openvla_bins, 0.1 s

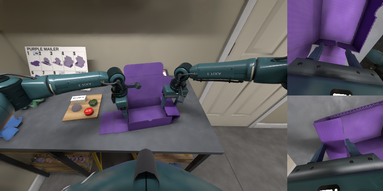R 139 47 589, -11 69 72, -98 3 -19, 65. L -93 76 566, 7 72 69, 16 68 -72, 70. Base. Head 1 43. Camera 519, 0 -73 -68

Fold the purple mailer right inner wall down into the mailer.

125 126 127 131 119 140 159 128 128 128 128 128 128 167 128 128 128 128 128
